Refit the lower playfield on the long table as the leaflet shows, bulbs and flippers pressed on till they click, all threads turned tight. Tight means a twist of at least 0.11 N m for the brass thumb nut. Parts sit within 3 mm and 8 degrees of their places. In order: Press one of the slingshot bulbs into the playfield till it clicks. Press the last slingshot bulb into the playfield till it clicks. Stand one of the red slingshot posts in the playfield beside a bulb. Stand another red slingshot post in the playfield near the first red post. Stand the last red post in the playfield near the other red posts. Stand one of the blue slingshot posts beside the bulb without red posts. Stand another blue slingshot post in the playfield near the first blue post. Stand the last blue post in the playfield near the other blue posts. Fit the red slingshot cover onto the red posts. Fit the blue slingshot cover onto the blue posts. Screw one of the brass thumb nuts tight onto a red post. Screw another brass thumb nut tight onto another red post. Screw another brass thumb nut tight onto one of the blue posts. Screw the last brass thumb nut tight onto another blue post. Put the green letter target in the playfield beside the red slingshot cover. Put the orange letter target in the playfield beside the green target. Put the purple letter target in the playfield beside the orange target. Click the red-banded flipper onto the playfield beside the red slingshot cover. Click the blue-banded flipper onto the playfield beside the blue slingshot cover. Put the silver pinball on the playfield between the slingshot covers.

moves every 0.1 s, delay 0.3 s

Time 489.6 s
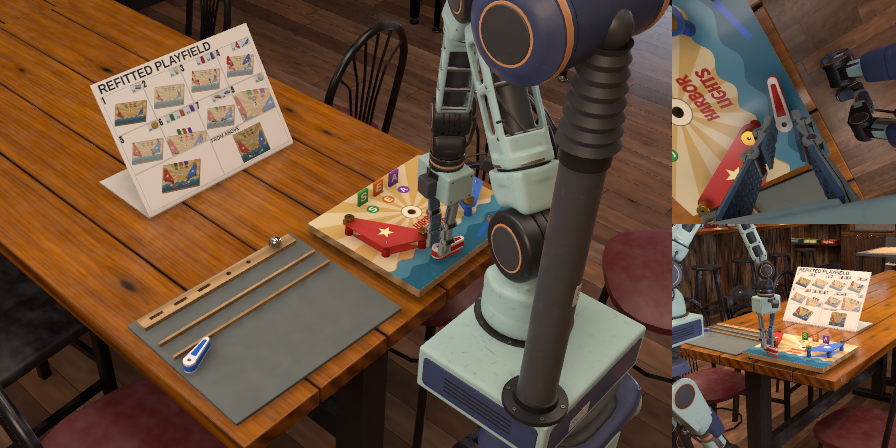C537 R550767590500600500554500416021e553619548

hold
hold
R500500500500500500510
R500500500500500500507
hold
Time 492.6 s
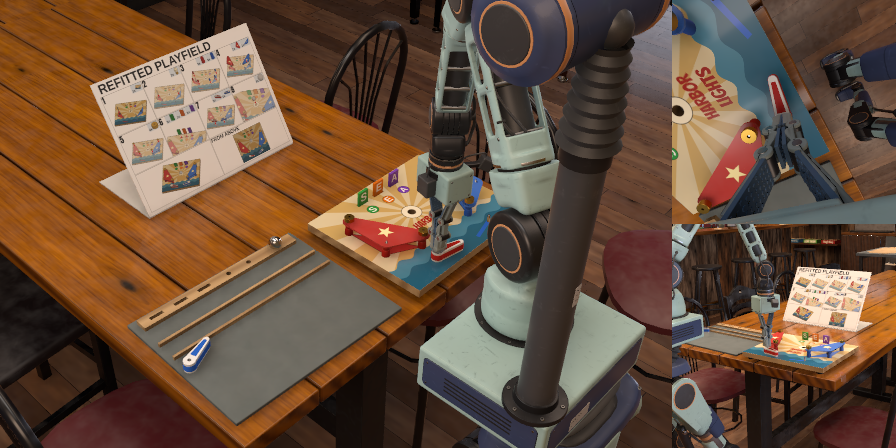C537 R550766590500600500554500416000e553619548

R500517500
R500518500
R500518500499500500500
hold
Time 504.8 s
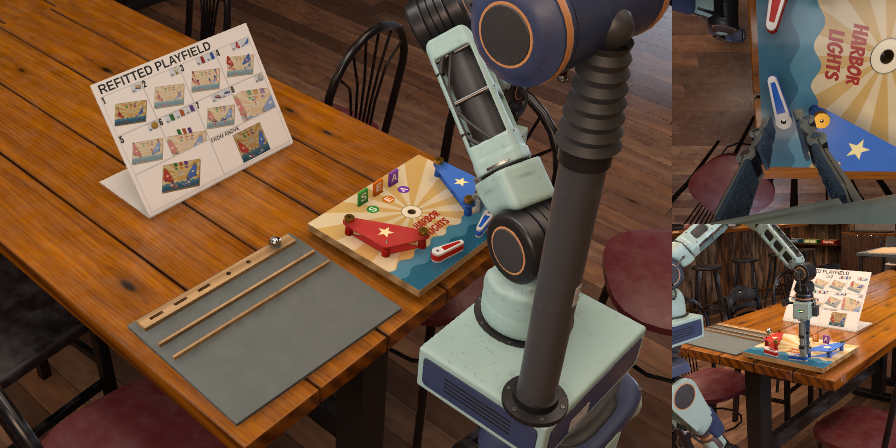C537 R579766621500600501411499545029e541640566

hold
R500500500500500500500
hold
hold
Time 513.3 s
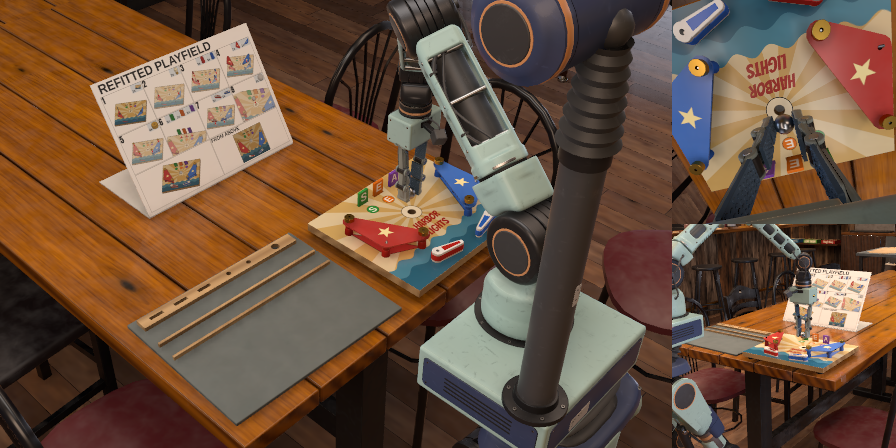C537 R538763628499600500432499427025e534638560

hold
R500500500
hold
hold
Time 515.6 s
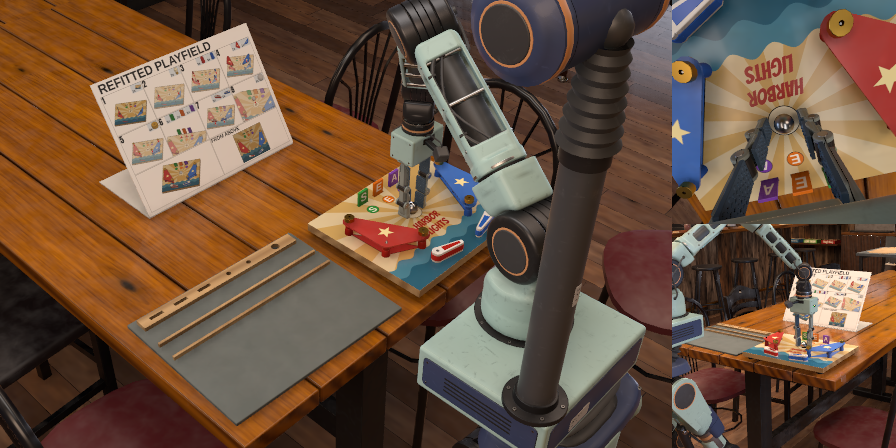C537 R540771628499600500432500427039e534642564

R500447495500500500540
R499443490499500500540
R500441486499500500540
R501442485500500499540
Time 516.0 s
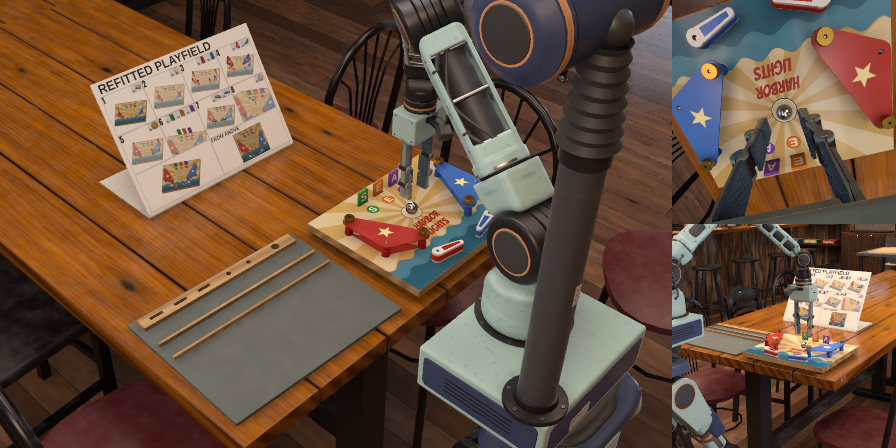C537 R540756628499600501432500427045e535635558

R500448485500500499540
R500454487499500500540
R501467491499500500532
R500480495
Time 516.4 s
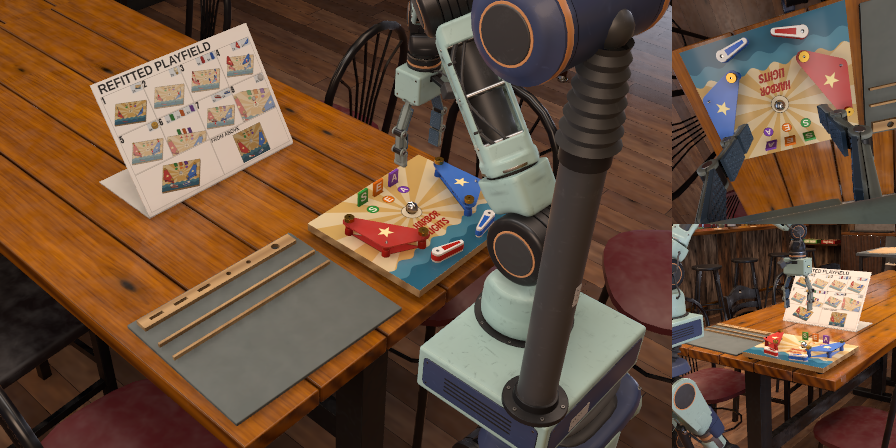C537 R540731622500600501432501427098e540622545

R499492498
hold
R500501500
hold
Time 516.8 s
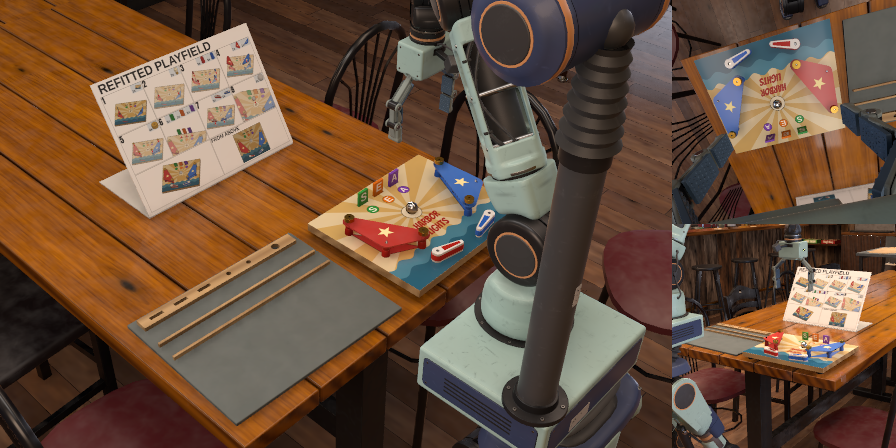C537 R540718618499600501432500427137e544615536

hold
R500500500
hold
hold
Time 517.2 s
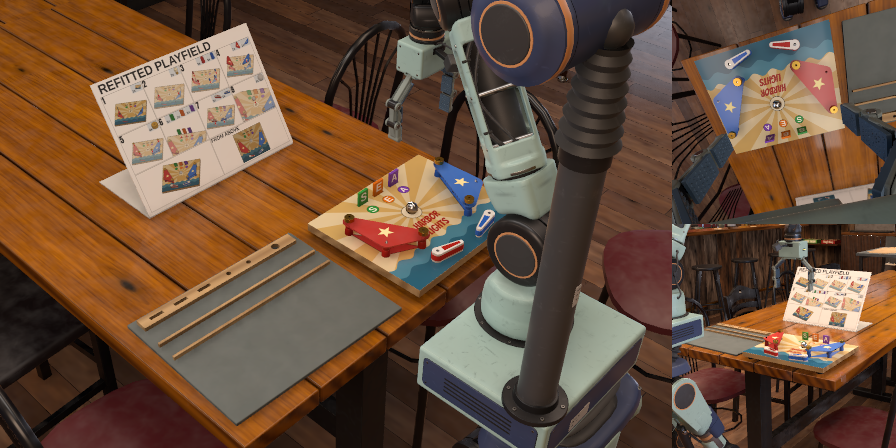C537 R540718618499600500432500427137e544615536

hold
hold
hold
hold
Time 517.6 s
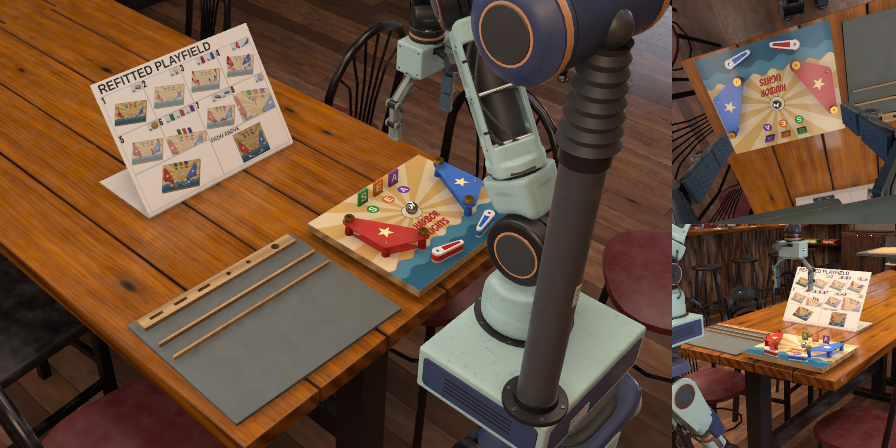C537 R540718618500600500432500427137e544615536

hold
hold
hold
hold
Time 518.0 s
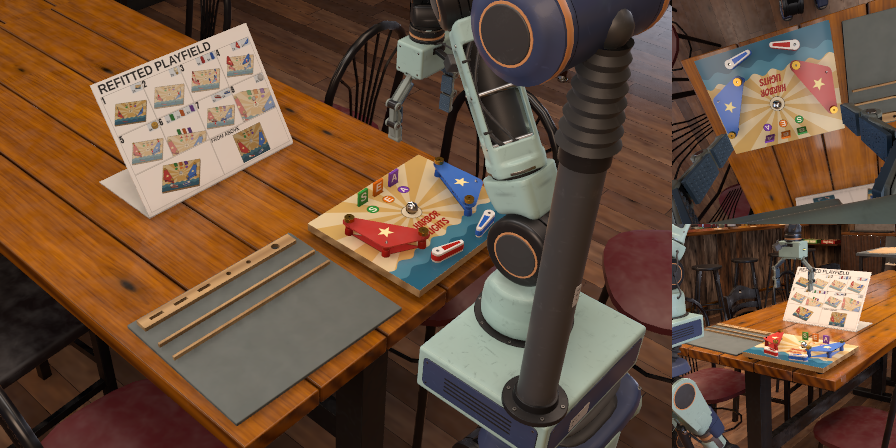C537 R540718618500600500432500427137e544615536

done
